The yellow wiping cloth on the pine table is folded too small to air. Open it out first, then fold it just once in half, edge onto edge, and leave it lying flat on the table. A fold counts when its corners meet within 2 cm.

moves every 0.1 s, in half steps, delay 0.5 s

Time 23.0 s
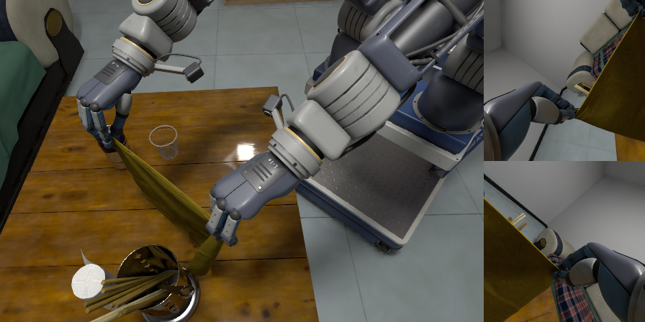C556 R447591318475591466446458427000t512532605i517542605m503539606r489538602e533530397 L494592283467591474571542556000t510465605i516458605m504457606r489462602e590528352

hold
R501516507 L502518505498500499500
R501538516499502502500e491506500 L502538514
R498554532 L498554532
R496558547 L495560548500502500500e497510483
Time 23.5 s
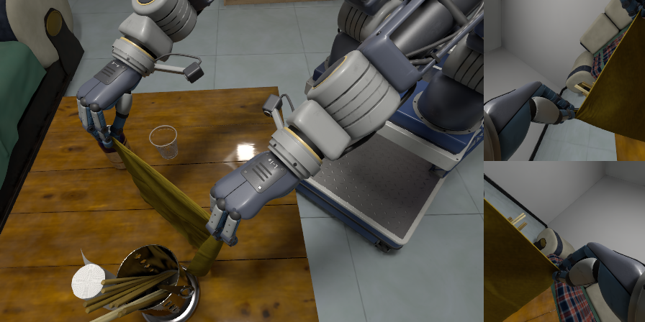C556 R447591318475591466446458427000t512532605i517542605m503539606r489538602e533530397 L494592283467591474571542556000t510465605i516458605m504457606r489462602e590528352

R490558564 L490560564e492508490
R493556572 L494554570
R504556572 L504554572
R518558566501500498500 L518558566
R530560560 L530560560501500498500
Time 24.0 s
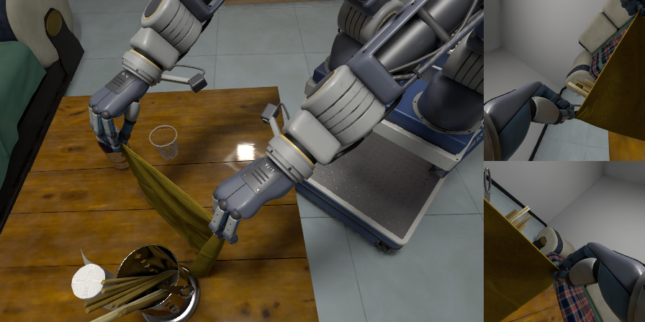C556 R447600323474590466445457428000t512532605i517542605m503539606r489538602e532531397 L493600288467591474571542556000t510465605i516458605m504457606r489462602e589529350

R536560556 L539560555
R541560554501500498500 L542562552501500498500
R542560552 L542562552
R541562554503500499500 L541562554501500498500
R540562551e479516503 L541562554
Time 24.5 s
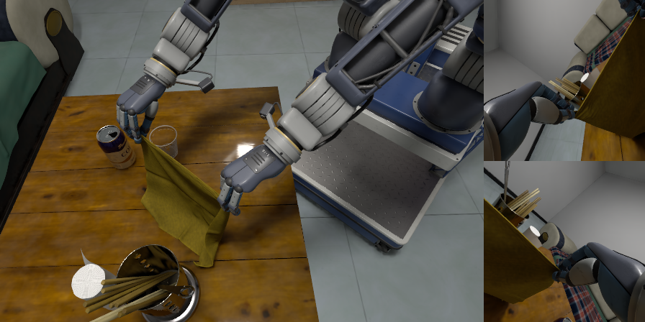C556 R448616340474591466445458428000t512532605i517542605m503539606r489538602e529532399 L494616305467591474572542556000t510465605i516458605m504457606r489462602e587530349

R539562553 L542562552501500498500
R539562553501500498500 L542562552
R540564551 L541564550501500498500
R539566549503500499500 L537566548e458542481
R535568543503500499500 L535568543503500497500
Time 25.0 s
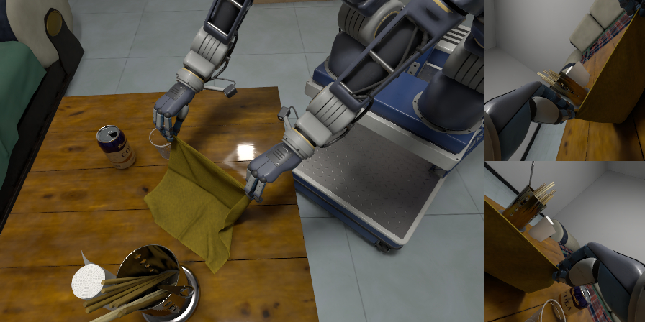C556 R458633355475591468445459427000t512532605i517542605m503539606r489538602e527534399 L504633319468591475572541556000t510465605i516458605m504457606r489462602e584532348

R531566538502500496500e462552474 L533566539
R525556531e472552461 L525556531501500498500
R518540524503498499500e483544461 L519542522m500506497
R509522513t501512496i500495498m500500499r500504501 L510522511t503490496i501505498m500502498r500496501
Rt501501498i501505500m500509500r499511501 Lt502502499i501495500m500494499r499490501
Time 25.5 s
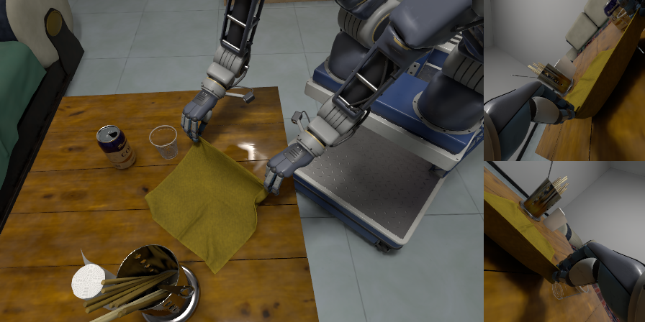C556 R468650368476592469444460427000t512532605i517542605m503539606r489538602e519541398 L515650333469592475573539556000t511465605i516458605m504457606r489462602e575540345

Rt500493499i500512501m500515500r500516501 L502498501t502510500i501488501m500488500r499483502
Rt500491499i500514500m500515500r500511500 Lt502512500i500487500m500489500r500488500
Ri500510500r501507499 Li500490499m500492500r501493499
Rt500496500i500504499m500504500r500504499 Lt500505500i500496499m500497500r501497499
Lt500501500
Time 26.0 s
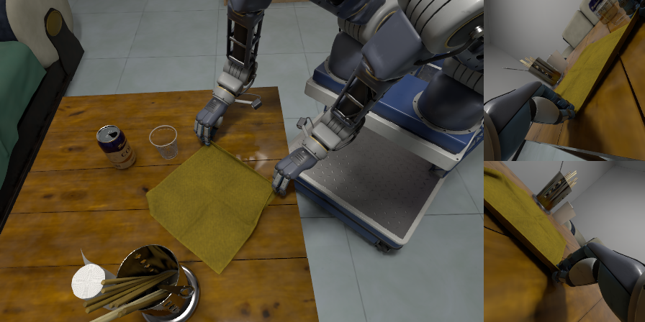C556 R473662374477593470444462426000t512532605i517542605m503540605r489540602e512552391 L519662339470592476573538557000t511465605i517457606m503457606r489460602e566551342

R501496503t500498500i500501500m500501500r500504500 L502496501t500502500i500499500m500498500r500497500
R499486506 L506486501
R499474511t500493500i500506500m500506500r500506500 L510474502501500498500t500506500i500495500m500494500r500494500
R499460513507502494500m500506500r500505500 L513460500506494492500t500506500i500494500r500494500
R496452514514504489500 L514452498511490485500
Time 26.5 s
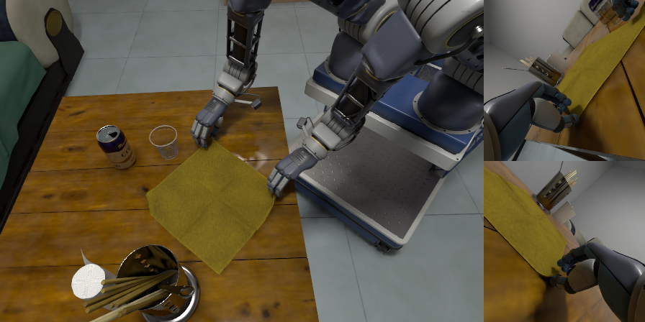C556 R473662374477593470444462426019t513524604i518555605m503555605r489555602e512552391 L519662339470593476573538557019t513476604i518444605m503445605r489445602e566551342

R496450509517504486500 L512452499515488483500i500498500
R497458505517504486500r500501500 L508460502516488483500
R498474504511504490500 L504474502511492490500
hold
hold
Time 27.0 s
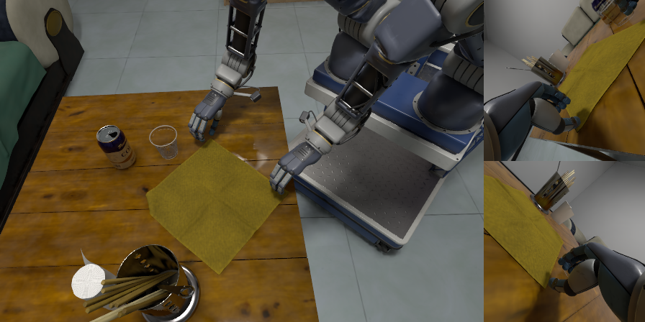C556 R472656376480594473443466425030t513518604i518561605m503561605r489561602e515547393 L522656339475594478573533560029t513482604i518440605m503440605r489439602e570545344

hold
R502508496503500497500 L498508495502496496500
R502518490509500495500 L494518489505492494500
R503528484512500492500 L490528482511488490500
R504534482514500489500 L490534478514486489500
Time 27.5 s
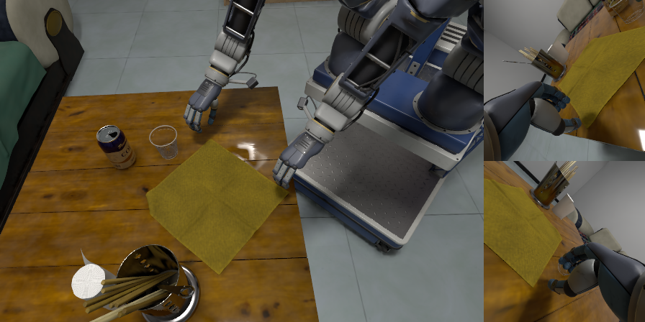C556 R472649378487598484438479424032t513517604i518561605m503562605r489562602e525537396 L523649339485598486571521567032t513483604i518438605m503439606r489438602e579534351

R505538485513500491500 L491538481511486490500
R504536486510500493500 L494538484508490493500
R503532493 L498532490504494495500
R501526498 L499524497
R500514500 L502514501
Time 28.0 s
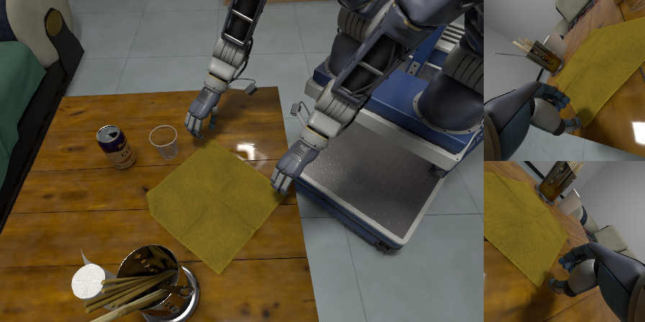C556 R472654375492599490437487423032t513517604i518561605m503562605r489562602e524538393 L522654336491599491568513573032t513483604i518439605m503439606r489438602e577536350

R500504500
hold
hold
hold
R502500501 L500500500
